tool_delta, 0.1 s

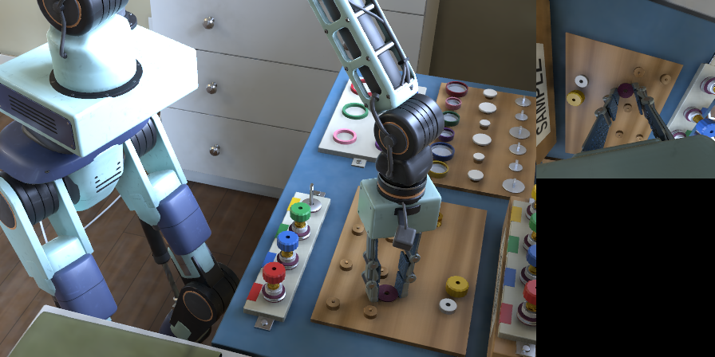R 177 842 816, 0 100 0, -98 0 -21, 32. Base. Camera 873, 0 62 78, 100 0 0

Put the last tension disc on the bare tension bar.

R500500497500500500489 B500500500
